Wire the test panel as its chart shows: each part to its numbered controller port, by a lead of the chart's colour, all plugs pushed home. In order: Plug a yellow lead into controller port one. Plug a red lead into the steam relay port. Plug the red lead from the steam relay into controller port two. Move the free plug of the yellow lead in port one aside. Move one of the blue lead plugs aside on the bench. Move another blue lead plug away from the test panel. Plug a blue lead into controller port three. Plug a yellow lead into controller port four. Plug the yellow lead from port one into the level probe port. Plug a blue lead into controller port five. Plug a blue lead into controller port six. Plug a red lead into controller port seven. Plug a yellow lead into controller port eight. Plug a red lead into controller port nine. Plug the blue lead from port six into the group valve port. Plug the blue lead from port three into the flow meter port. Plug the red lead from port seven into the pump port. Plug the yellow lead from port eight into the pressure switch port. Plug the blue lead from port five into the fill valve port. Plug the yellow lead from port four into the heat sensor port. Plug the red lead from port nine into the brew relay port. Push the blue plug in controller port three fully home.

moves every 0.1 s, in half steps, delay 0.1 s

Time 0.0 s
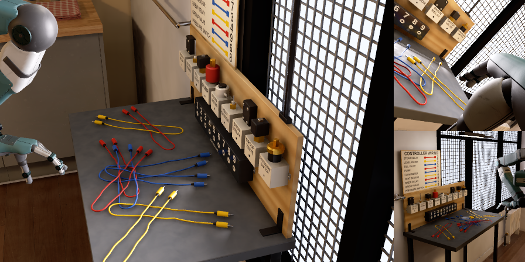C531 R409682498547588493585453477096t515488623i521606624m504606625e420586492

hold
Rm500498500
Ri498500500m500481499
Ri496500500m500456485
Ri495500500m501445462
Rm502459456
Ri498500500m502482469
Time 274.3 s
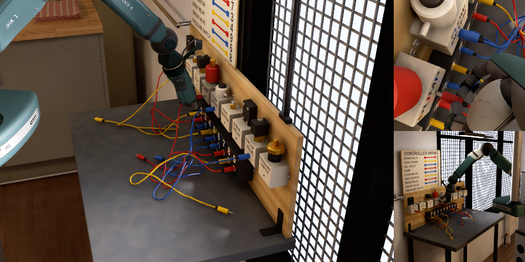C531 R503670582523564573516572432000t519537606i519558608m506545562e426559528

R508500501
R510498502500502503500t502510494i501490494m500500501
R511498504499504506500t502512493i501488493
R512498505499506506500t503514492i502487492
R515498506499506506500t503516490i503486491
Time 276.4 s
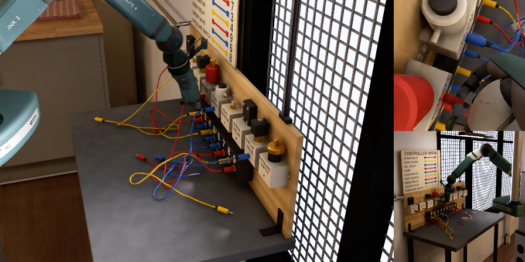C531 R506670583523565573514572432003t516535606i518560608m506545562e428561529

R476470471t500494501i499505500m500498507
R459454453499492496500m500498507
R446450441495482491500t501499500i500501500m500499507
R445458424491470486500m500500505
R454472409486462483500t501500499
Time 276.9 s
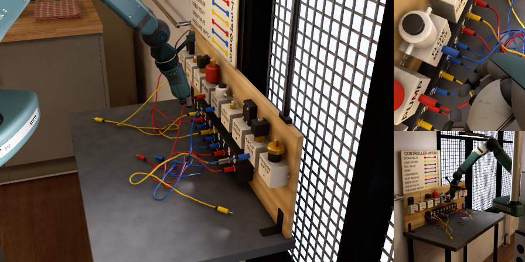C531 R497661572520565573523569432010t517529607i517565608m506543571e420551522

R473490401482458481500
R492504398481460480500m500500501
R502512398478462479500
R505512395477462478500
R505512392474462478500
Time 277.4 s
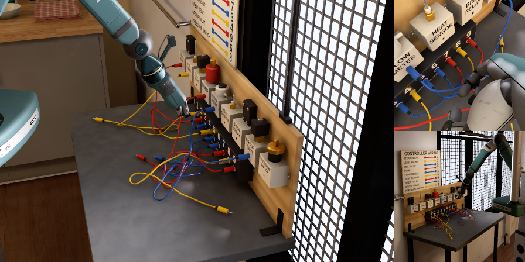C531 R492660547508574567558551436010t518529606i518565608m506543574e413543510

R503514394472464479500
R506514397469466481500
R506514397468466483500
R505514395466466484500
R503516397463466484500
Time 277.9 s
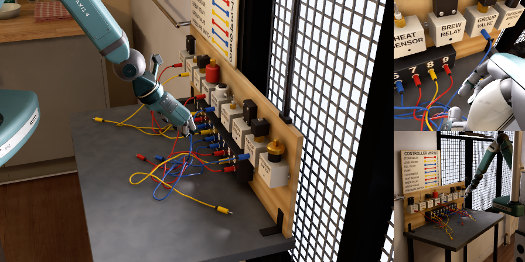C531 R493664521504588548583523449010t518529606i518565608m506543574e413542502

R506518400460464483500
R509524407457460486500
R515536418453456487500
R521546431449450488500
R527558444445444486500
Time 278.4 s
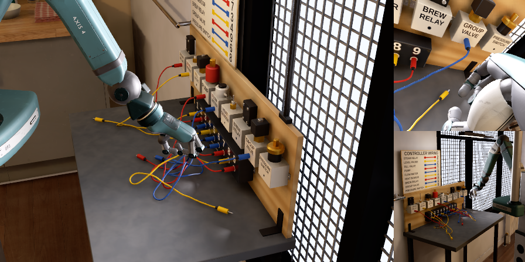C531 R496671497506599514598497478010t518529606i518565608m506543574e418545495

R531564456443442487500
R532568461440442487500
R533568465439444488500
R537572475441446489500
R542574489447452492500
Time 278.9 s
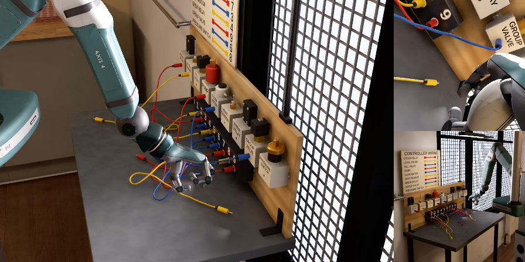C531 R505688486521593469594489532010t518529606i518565608m506543574e434557491

R546570509461462493500
R544560526475472495500
R535544530486482496500
R526532525493490498500
R514516514
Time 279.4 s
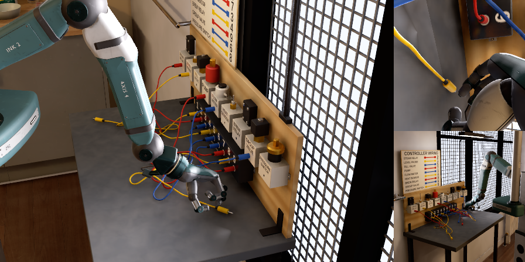C531 R516702488536581454581496558010t518529606i518565608m506543574e447574493

R506506508500498500500
hold
hold
R508502506499498498500
R515506511497494497500
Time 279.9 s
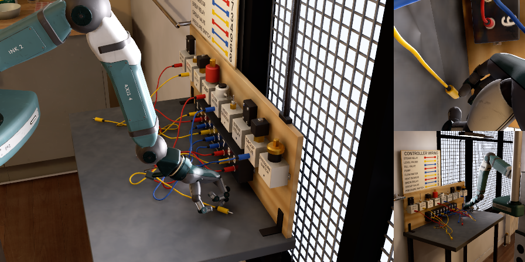C531 R518704490537581454580497559010t518529606i518565608m506543574e449577494

R520512515495494497500
R519518513497494497500
R512520508
R505520503499498498500
R500512500
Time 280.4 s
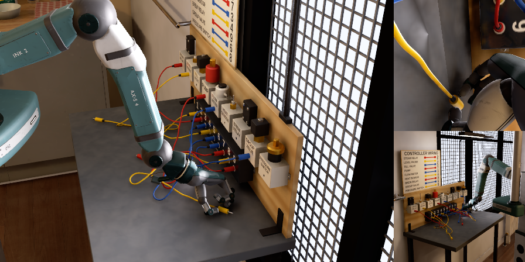C531 R522708493541579454578496562010t518529606i518565608m506543574e451581496

R498506501500500500500
hold
Rt501499501
Rt501504501i501495500
hold
Ri501495500
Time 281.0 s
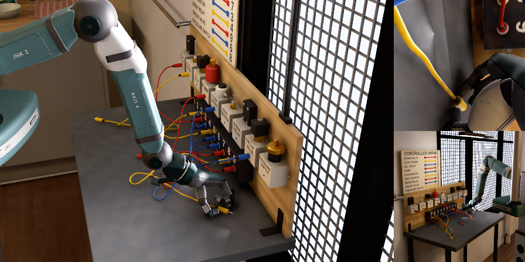C531 R522708493541579454578496563008t517531606i518564608m506543574e451582496

Ri501495500
Ri500495500
R499506498t500502500i500495500
Rt501501498i500497498
Rt502509495i502491494m500500498
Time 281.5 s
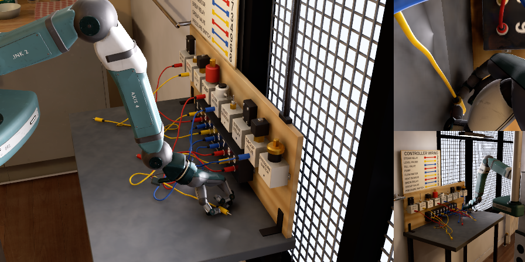C531 R522708493541579454578496563003t517533606i518559608m506543574e451582496

Rt502516491i503485490m500500497
R499504498t502516491i503484490m500500497
Rt502517491i503482490m500500497
Rt502517491m500500497
Rm500500497
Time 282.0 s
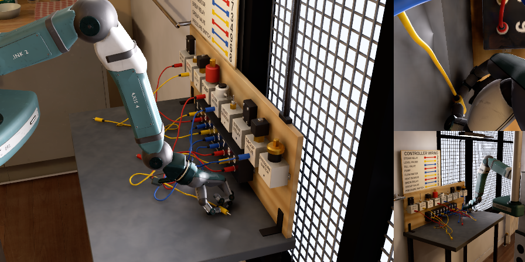C531 R522708493541579454578496563001t518535605i519558607m506543570e451582496

Ri503482489m500500497
hold
Rm500500497
hold
R499500496
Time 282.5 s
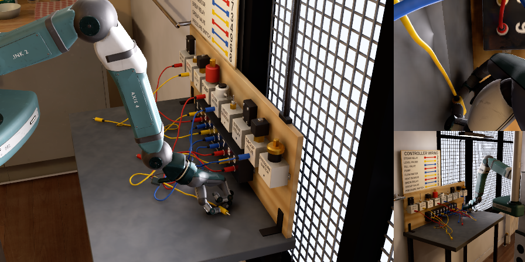C531 R522708493541579454578496563001t517535606i518558608m506543565e451582496

R498494494i504482488m500501498
R495486491500502500500
R493478488t502514492i503485490
R488472482500504500500t501510495i502489493m500501498
R488472479500504500500t501507497i502491495
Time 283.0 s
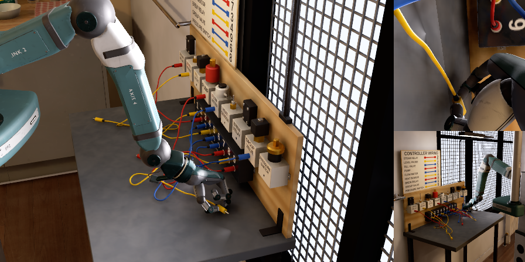C531 R521705491540579453578496562001t518535606i519558608m506544563e450580495

R490482485m500501499
hold
hold
hold
R497490487491494505500
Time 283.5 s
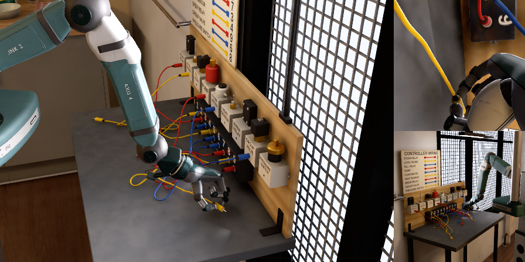C531 R519702489540579453579497561002t518535606i520557608m506545562e448576494

R494480474479488509500
R491468458469480515500
R489460449462474520500
R492452447458468524500t500508496i500491494m500500501
R495450450456462526500t501510495i501489493
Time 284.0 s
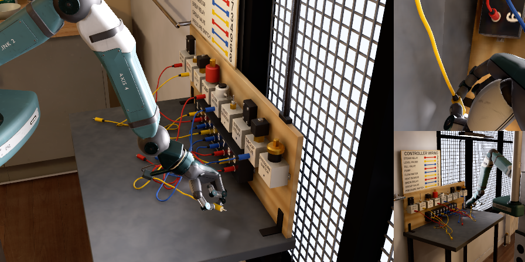C531 R518695480540571441568521570002t518535606i520557608m506545562e444570491

R503448456458458527500t501512493i502487491
R509444467458452527500t501514492i503486490
R515442477459446529500t501516491i502484489
R520440486462444529500t502518490i504483488
R524440491463440528500
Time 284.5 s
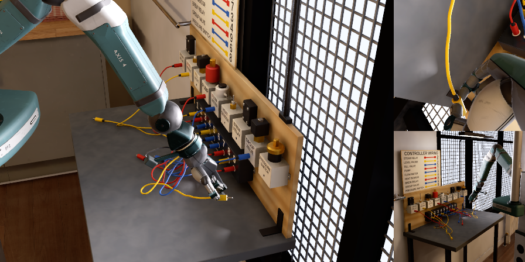C531 R520681472552557436526560575002t518535606i518557608m506545563e437561489

R529442494468440527500i504483487
R539454497473448524500
R548466502480458519500
R546490506489474512500
R540504508
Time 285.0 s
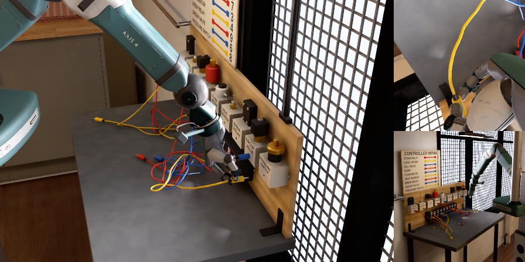C531 R530669472567555450481578560002t519535606i518557608m506545563e435559489

R524508507
R511504504t500514492i503486490
Rt499510495i502489493m500500499
Rt499507497i502492495
hold
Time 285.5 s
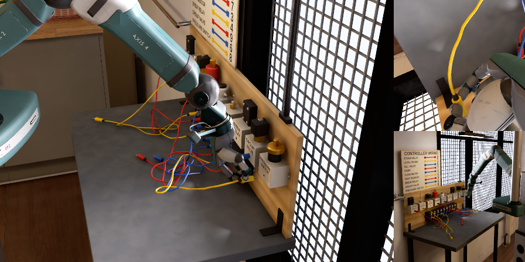C531 R534670473567555451479578559002t518534606i518557608m506545562e439562490

hold
hold
R500500500500500500500
hold
hold
hold
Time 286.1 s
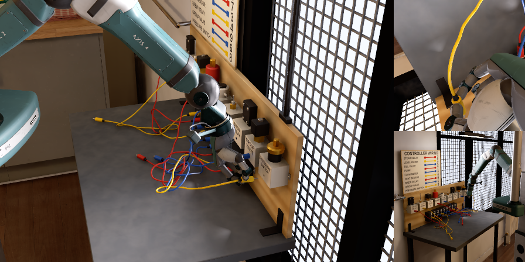C531 R534670473567555451479578559002t517535606i520557608m506545562e439562490

hold
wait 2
R502500499495494488500
R504502499492490478500
R504502499490488475500
R504502499491488476500
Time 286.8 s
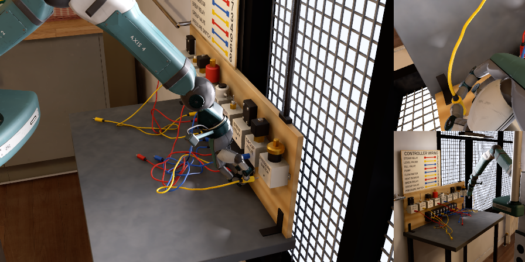C531 R535670473573549452483581557002t517535606i520557608m506545562e438562490

R503500500493492485500
hold
hold
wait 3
R503502500
R507502502502502499500
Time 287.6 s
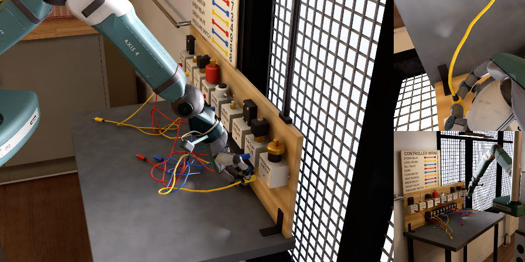C531 R536670473580538455489585552002t517535606i520557608m506545562e437561490

R510502502
R511500504
R511500504
R511500504
R509498505501500502500
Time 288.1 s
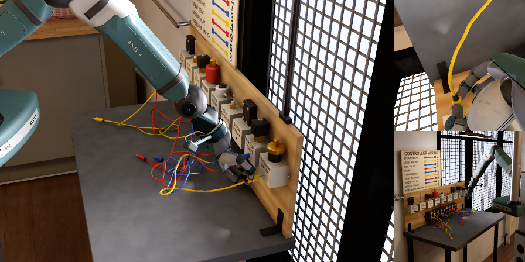C531 R538670474580538454490584553002t517535606i520557608m506545562e438562490

R506496508
Rt501509496i501490493m500500501
Rt501511495i501488492
Rt501513494i501486491
Rt501515492i501485489
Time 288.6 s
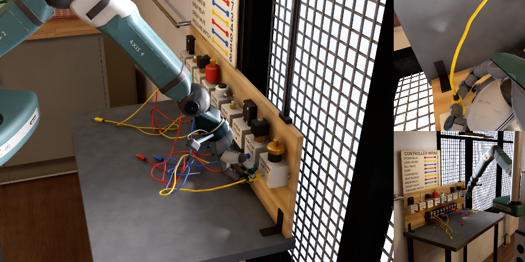C531 R539670475580539454490584554002t518535606i520557608m506545562e439563491

Rt501517491i501484488
Rt501518490i501483487
R503498500497496497500t502518490
R504496502495492497500
R507496502494492499500
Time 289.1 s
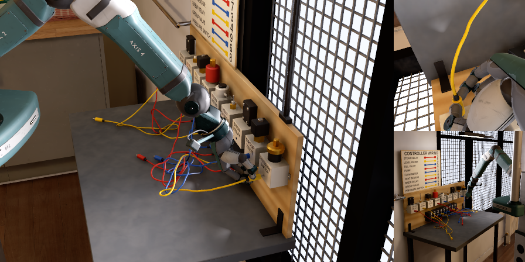C531 R539670475581539455489584553002t518534606i519557608m506545563e439563491

R511494504497494505500
R514494504496494508500
R517496504496492511500
R517496504498492510500
R519496505496494508500
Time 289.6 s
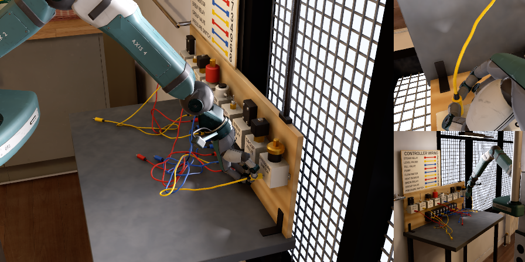C531 R540670476581541459482585549002t521534606i520557607m506545563e440564491

R521496503498496504500
R522496505t498518490i503484490
R522498505
R522496505t498518489
hold
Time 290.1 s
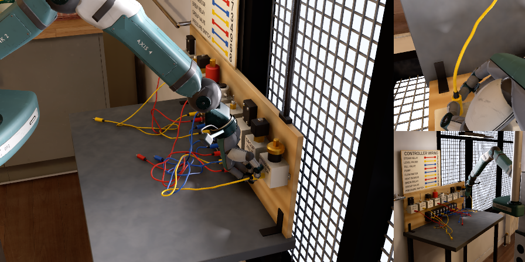C531 R542670477580544460477585547002t522534606i519557606m506545563e441565491

R519496505500500497500
R511496501502506490500
R502498499504510483500
hold
hold
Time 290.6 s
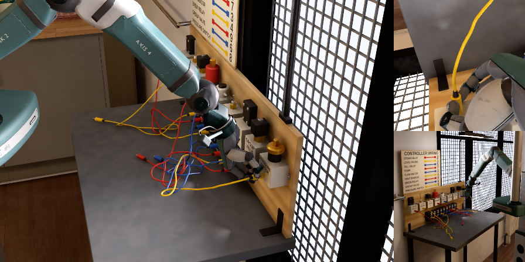C531 R542670477582541459483585549002t523534606i519557607m506545563e440565491

hold
R502498499t498510495i502491495
R500498497t501500500i500499500
Rt500498500i500502500
R497498497t500495502i499504500
R486492501t500495500i500505500
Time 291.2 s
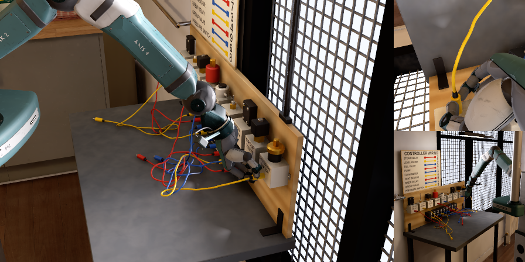C531 R542669477582539458485585550003t524533606i519557607m506545563e440564491

R471486506t500497500i500503500
R464482506506508508500t498500499i500503500m500499505
R468484503511516517500t496501499i499502500m500499506
R487496500513520523500t495501500m500500506
R505508496512520521500m500500506
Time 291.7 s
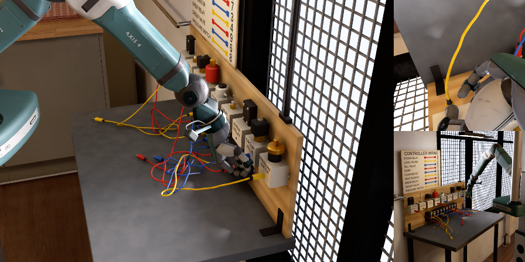C531 R535666477577545455483582554009t522529606i518563607m506544567e436559492

Rm500499505
R503504497502506506500t499500500m500500502
Rm500500502
R500498500500500500500m500500502
hold
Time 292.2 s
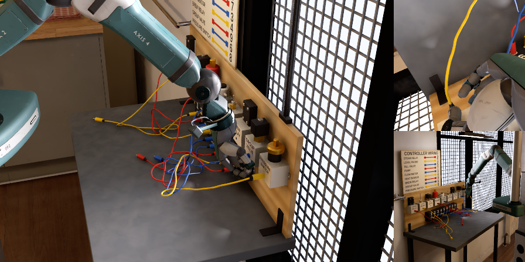C531 R535668477568555451481577560009t518530606i518564607m506544572e438562491

hold
R479488506502502499500t500499500i500501500
R457476514504506499500
R432468525509516495500
R417468534516526494500
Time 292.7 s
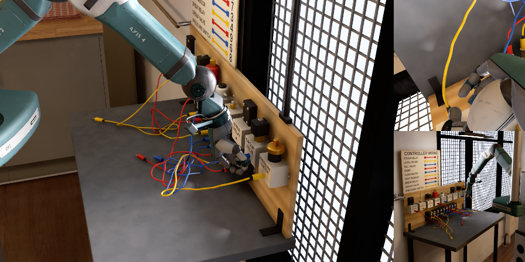C531 R532666478568555451482577561010t518529606i518565607m506544574e435558492

R410474551521534494500
R410484566525536493500
R414498581528534493500
R421508590529532494500
R427514594530530496500
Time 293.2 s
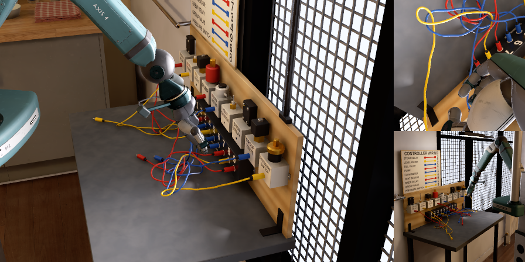C531 R509661491557561445506564576010t518529606i518565607m506544574e419545497

R429516597530528496500
R429518597532526497500
R431520598533524499500
R436524596534526501500
R444532595537528501500
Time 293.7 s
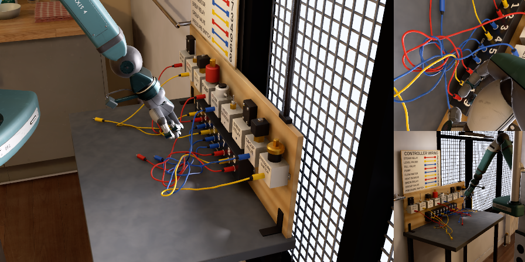C531 R490665514546573450528542587010t518529606i518565607m506544574e411541504

R457542592538530502500
R465552590539532504500
R474560588541534505500
R479566585542534507500
R485574577539532507500
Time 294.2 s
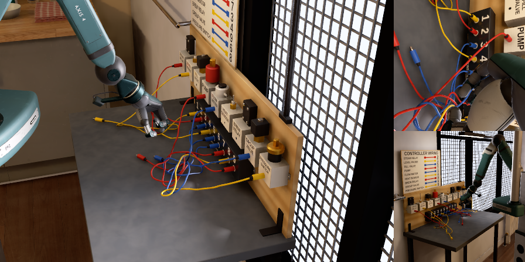C531 R479677536532589466551514585010t518529606i518565607m506544574e415545513

R492582566535530508500
R502586547525522505500
R513584528515514503500
R514570514508508501500
R511552507506506501500
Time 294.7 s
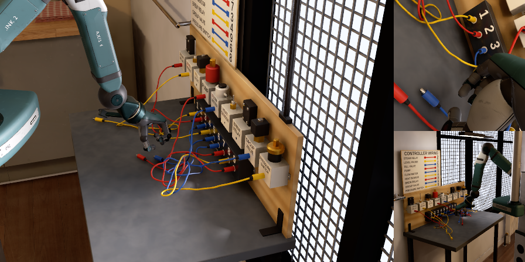C531 R478697550520596483569498572010t518529606i518565607m506544574e430561525

R505528503
hold
hold
hold
R498508501503504503500
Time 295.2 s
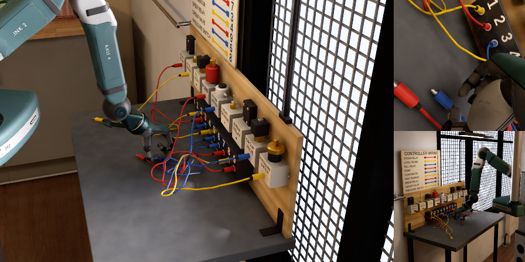C531 R479704551520597485571496570010t518529606i518565607m506544574e434567527

R497518503504506505500
R497524503504506505500
R497522503
R498514501
hold
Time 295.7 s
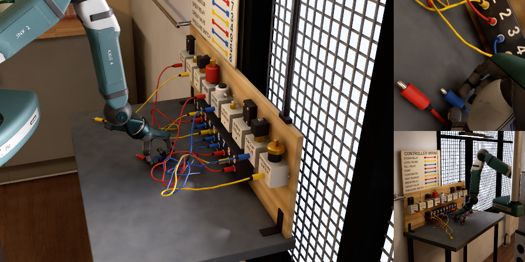C531 R478709552516598487573497568010t518529606i518565607m506544574e436570528

hold
hold
Rt500502499i500498499
Rt500508497i501493497m500500498
Rt500503499i500498499m499500500
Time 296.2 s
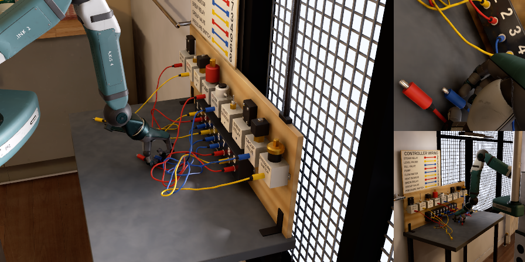C531 R478709552517598487573497568009t518530606i518564607m506544574e437571529

Rt501509497i501492497m500500498
Rt500499501i500500501m500500501
Rt501506498i501493498m500500498
Rt501511494i502488494m500500497
hold
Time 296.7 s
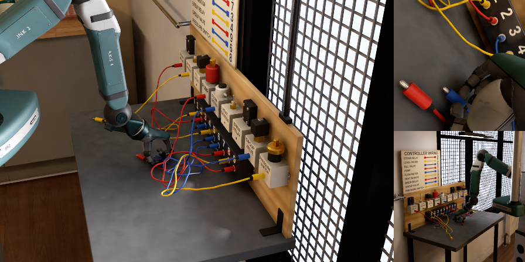C531 R478709552517598487573497568001t518536605i518559606m506544572e437571529

Rt501510495i502489495m500500497
Rt500507498i501492497m500500497
R501500504511516507500t500504499i501494498m500500497
R504500515529544520500t500502499i501496498m500500497
R506502521546566527500t500501500i501497499m500500497
